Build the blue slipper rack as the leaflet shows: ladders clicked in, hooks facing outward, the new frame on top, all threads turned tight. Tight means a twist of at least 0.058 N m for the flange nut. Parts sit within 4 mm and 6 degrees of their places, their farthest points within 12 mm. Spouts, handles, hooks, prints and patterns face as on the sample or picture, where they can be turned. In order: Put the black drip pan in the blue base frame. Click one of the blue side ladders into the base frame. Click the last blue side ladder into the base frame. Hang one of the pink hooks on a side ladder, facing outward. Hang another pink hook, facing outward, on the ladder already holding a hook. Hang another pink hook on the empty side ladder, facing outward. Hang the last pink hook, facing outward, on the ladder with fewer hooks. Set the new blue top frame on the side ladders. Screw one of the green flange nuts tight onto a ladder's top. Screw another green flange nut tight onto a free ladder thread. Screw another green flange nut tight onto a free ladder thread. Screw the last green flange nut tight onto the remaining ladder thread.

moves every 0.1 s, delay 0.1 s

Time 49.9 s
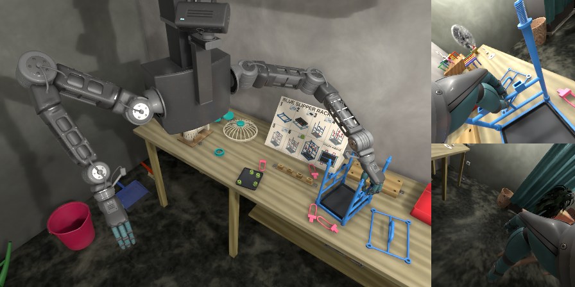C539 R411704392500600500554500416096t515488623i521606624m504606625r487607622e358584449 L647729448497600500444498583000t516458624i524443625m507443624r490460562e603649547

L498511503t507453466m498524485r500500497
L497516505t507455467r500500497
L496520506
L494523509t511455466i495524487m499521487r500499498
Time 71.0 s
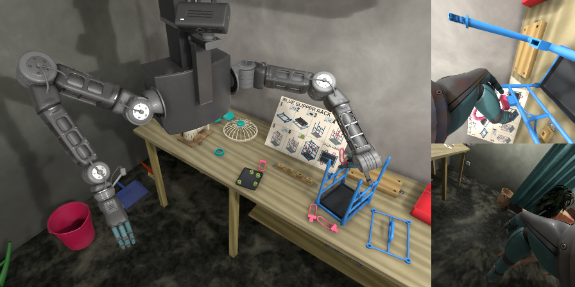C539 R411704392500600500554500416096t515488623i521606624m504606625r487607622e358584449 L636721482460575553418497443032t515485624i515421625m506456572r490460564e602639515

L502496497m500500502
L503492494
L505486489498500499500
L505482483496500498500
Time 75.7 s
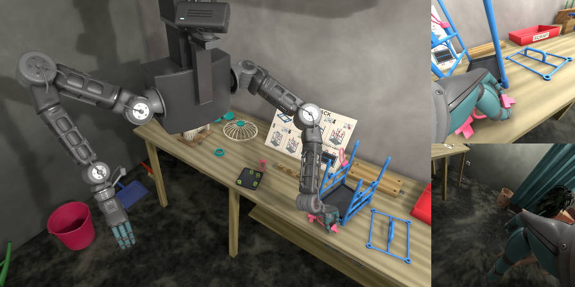C539 R411704392500600500554500416096t515488623i521606624m504606625r487607622e358584449 L613762427525592472426500433021t515477625i516428626m506456574r490460566e587665496

Lt500497499i500503499
Lt501491498i501509498m500500498r500499498
Lt501484496i502515496m500500497r500500497
Lt501483496i502516496m500500497r500500497
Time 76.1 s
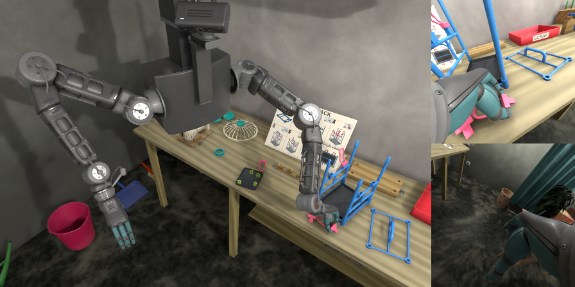C539 R411704392500600500554500416096t515488623i521606624m504606625r487607622e358584449 L613762427525592472426500433018t515476624i515429625m506456573r490459565e587665496

Lt501482495i502517495m500500497r500500497
Lm500500497r500500497
Lm500500497r500500497
Lm500500497r500500497
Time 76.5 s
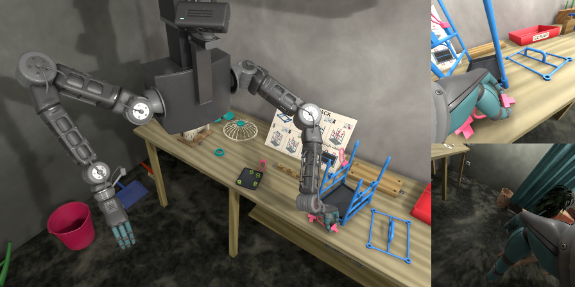C539 R411704392500600500554500416096t515488623i521606624m504606625r487607622e358584449 L613762427525592472426500433017t515475624i516430625m506456569r490460561e587665496

L500497500
L500493500m500500497r500499497
L500485500501500501500
L499476500503500503500m500500497r500499498e509484501
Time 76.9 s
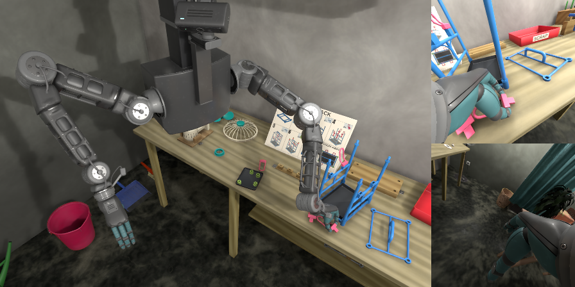C539 R411704392500600500554500416096t515488623i521606624m504606625r487607622e358584449 L613760428525593472426500433017t515475624i516430625m506456566r490459558e588663497

L497467500506500506500e511478502
L494460500510501508500m500499498r500499499e511475504
L492457501512502509500e509477502
L491457502513502510500e507477501
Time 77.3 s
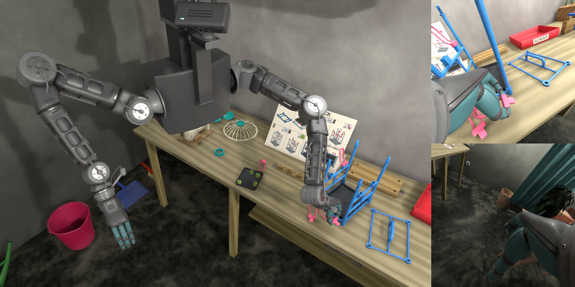C539 R411704392500600500554500416096t515488623i521606624m504606625r487607622e358584449 L610745428516597481425500434018t515475624i516430625m506456563r490458556e593653498

L493458503514501511500
L494459504514501511500
L496460505514501511500
L497462506514502511500
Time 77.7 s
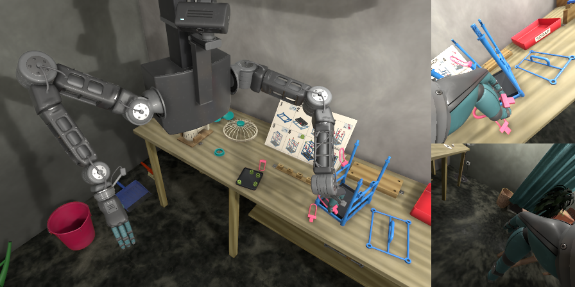C539 R411704392500600500554500416096t515488623i521606624m504606625r487607622e358584449 L606727430499600500423499436018t515475624i516430625m506455563r490458556e595645498

L500463508515502511500e499483495
L504464510515502511500e498477493
L509466513515501511500e498474495
Re500500501 L514468517514501510500e498474496
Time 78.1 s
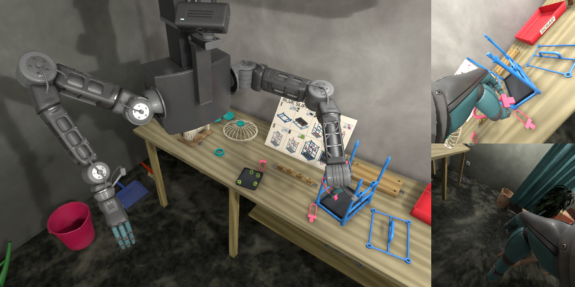C539 R411704392500600500554500416096t515488623i521606624m504606625r487607622e358584449 L606711435482596522422499438018t515475624i516430625m506455563r490458556e594635495

L519472521514502510500e499475500
L523477525514502510500e501484501
L526484529514502509500e503492504
L527491535514501509500e504493507
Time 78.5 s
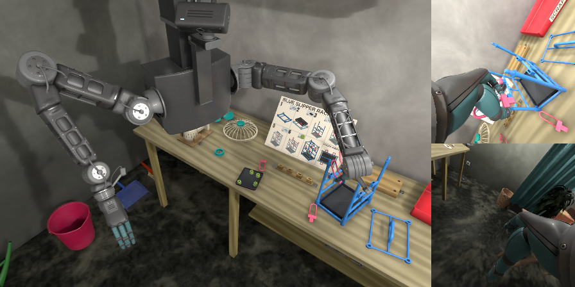C539 R411704392500600500554500416096t515488623i521606624m504606625r487607622e358584449 L614699446468586541420499440018t515475624i516430625m506455563r490458556e595628497

L520502538512501507500e506494511
L508516539508501505500e510498519
L497526534504501503500
L492531524
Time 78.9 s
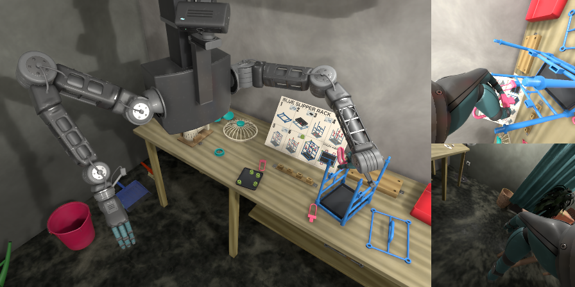C539 R411704392500600500554500416096t515488623i521606624m504606625r487607622e358584449 L620702463461575553419499441018t515475624i516430625m506455563r490458556e598627504

L493528512
L496520504
L499512501
L500505500
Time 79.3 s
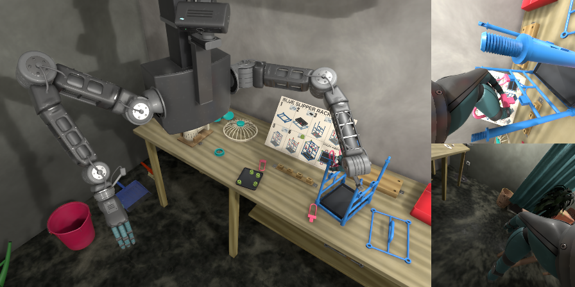C539 R411704392500600500554500416096t515488623i521606624m504606625r487607622e358584449 L617712468460575554419499441018t515475624i516430625m506455563r490458556e599631505

L500502500
Lt503483496r500499500
hold
L500500500
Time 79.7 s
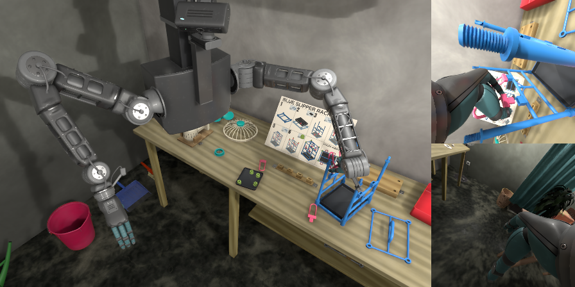C539 R411704392500600500554500416096t515488623i521606624m504606625r487607622e358584449 L617713468460575553419499441018t516475624i516430625m506455563r490457556e599632505

hold
hold
L499504500501500501500
L498507500502500502500
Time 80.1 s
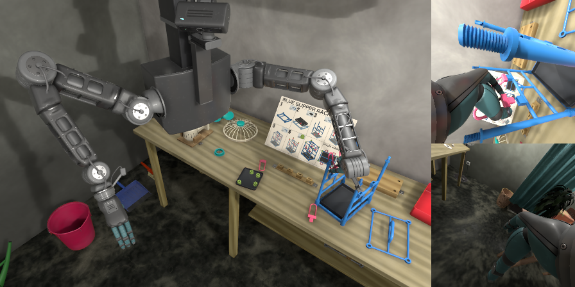C539 R411704392500600500554500416096t515488623i521606624m504606625r487607622e358584449 L617713468460575554419499441018t516475624i516430625m506455563r490457556e599632504

L498506500
L500504500t500482496
L500504500
L500504500
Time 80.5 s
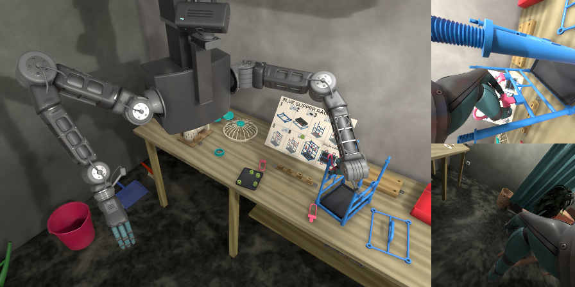C539 R411704392500600500554500416096t515488623i521606624m504606625r487607622e358584449 L617716468459573555419499441018t516475624i516430625m506455563r490457556e598634503

L500504500
L500503500
L500503500
hold
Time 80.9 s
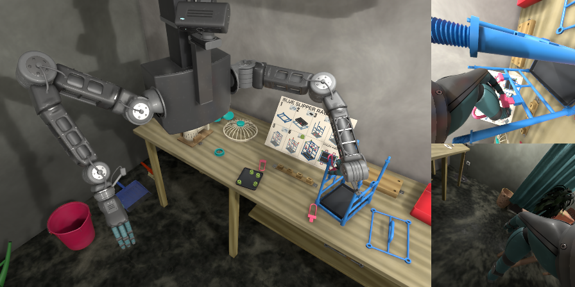C539 R411704392500600500554500416096t515488623i521606624m504606625r487607622e358584449 L617717468459573555419499441018t514475624i515430625m506455563r490457556e598635503

Lt504482495i502517496
hold
hold
L499499500
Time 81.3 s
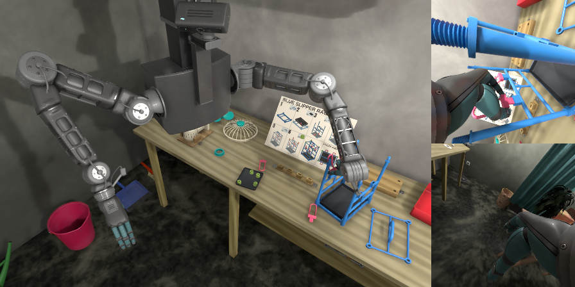C539 R411704392500600500554500416096t515488623i521606624m504606625r487607622e358584449 L617717468459573555419499441018t514475624i514430625m506455563r490457556e598635503

L500496500
L500496501
L500497502
L500500501
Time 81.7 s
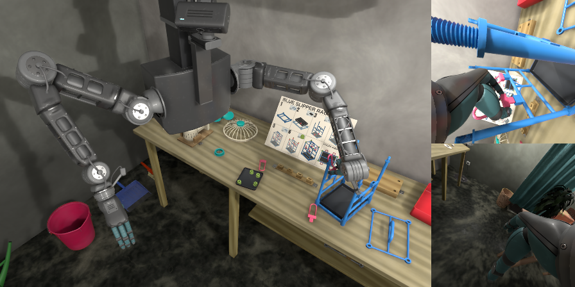C539 R411704392500600500554500416096t515488623i521606624m504606625r487607622e358584449 L616716468459573555419499441018t516475624i515429625m506455563r490457556e599634504

L500502500
L500503500
L500503500
L500503500
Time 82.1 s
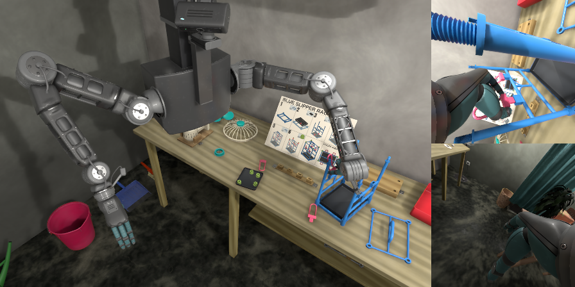C539 R411704392500600500554500416096t515488623i521606624m504606625r487607622e358584449 L616717468459573555419499441018t516475624i515430625m506455563r490457556e598634504

L500503500
hold
hold
Lt501483496
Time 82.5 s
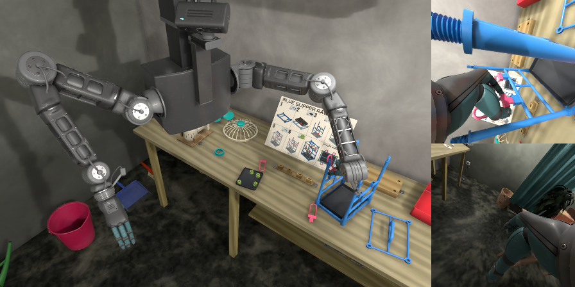C539 R411704392500600500554500416096t515488623i521606624m504606625r487607622e358584449 L616717468459573555419499441018t516475624i515430625m506455563r490457556e598635503

hold
hold
L500502500
L500505500
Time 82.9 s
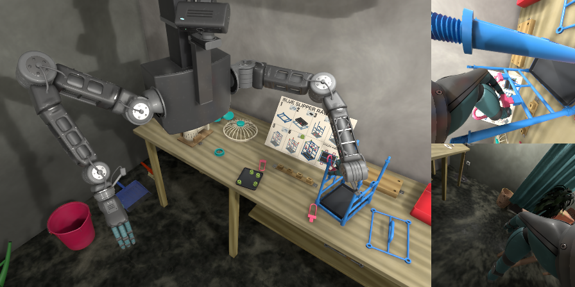C539 R411704392500600500554500416096t515488623i521606624m504606625r487607622e358584449 L616717468459573555419499441018t515475624i515430625m506455563r490457556e598635503

L500507500
L500507500
L500505500
L500503500
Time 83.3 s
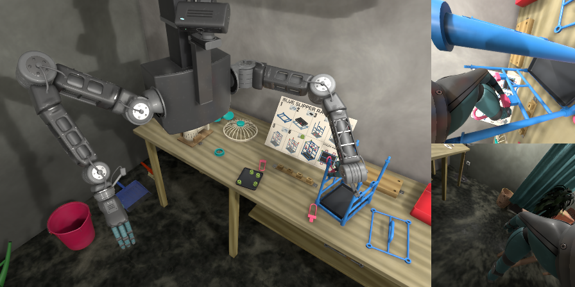C539 R411704392500600500554500416096t515488623i521606624m504606625r487607622e358584449 L616720468459573555419499441018t515475624i515430625m506455563r490457556e598637503

hold
hold
Lt500487497i502513497
Lt500496499i501505499
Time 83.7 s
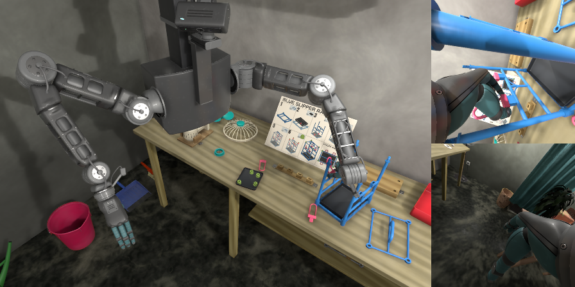C539 R411704392500600500554500416096t515488623i521606624m504606625r487607622e358584449 L616721468459573555419499441018t515475624i515430625m506455563r490457556e598637502

Lt500501500i500499500
Lt501503500i500497500
Lt501505500i500495500
Lt500509500i500492500m500501505r500502504
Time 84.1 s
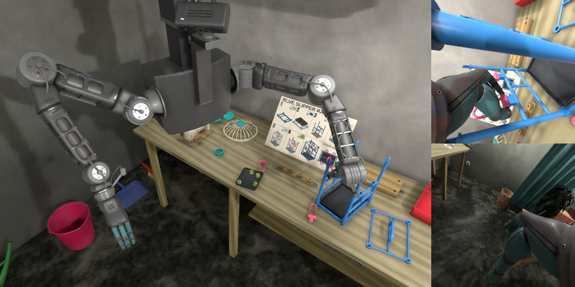C539 R411704392500600500554500416096t515488623i521606624m504606625r487607622e358584449 L616721468459573555419499441023t515479624i515426625m506455563r490457556e598637502

Lt500507500i500495500m500502507r500501505
Lt500504500m500502507r500501505
Lm500500506r500501505
Lm500499504r500501505
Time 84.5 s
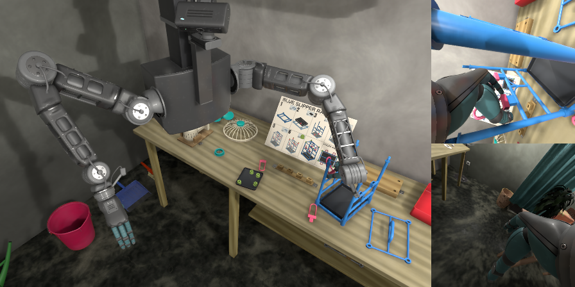C539 R411704392500600500554500416096t515488623i521606624m504606625r487607622e358584449 L616721468459573555419499441031t515485624i515421625m506457571r490459562e598637502

L501499499m500499503r500501504
L503496496t500499500e498497497
L504492493e497495496
L506485489498502499500e498490494
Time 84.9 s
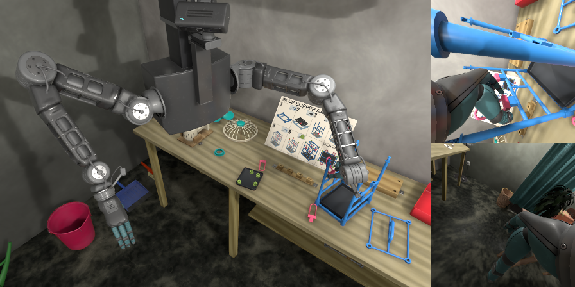C539 R411704392500600500554500416096t515488623i521606624m504606625r487607622e358584449 L618719467459573555419499441031t515485625i515421625m506456574r490460566e597636501

L507480485496504498500e499487497
L498481480494507496500
L486485476491510495500
L478492475489511494500
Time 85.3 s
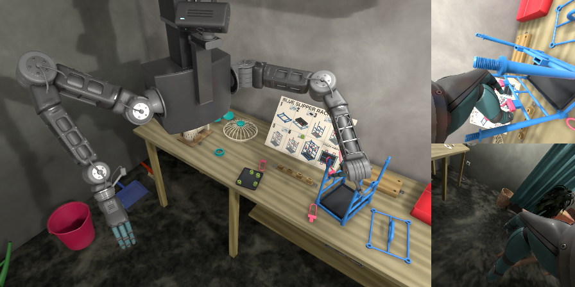C539 R411704392500600500554500416096t515488623i521606624m504606625r487607622e358584449 L617712458469580551413499450031t515485625i515421625m506456574r490460566e597630501

L476499476487511494500
L477502476487512495500
L478503477487512496500e499493499
L480504478487512496500e499492500
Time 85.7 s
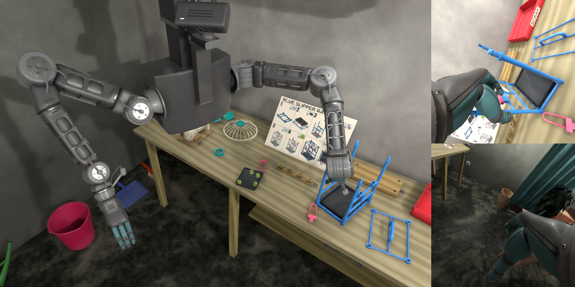C539 R411704392500600500554500416096t515488623i521606624m504606625r487607622e358584449 L608712447484591539406499466031t515485625i515421625m506456574r490460566e597626501

L481506479487512496500e499494500
L482507481487512497500
L483508481486512498500
L484511483486512499500
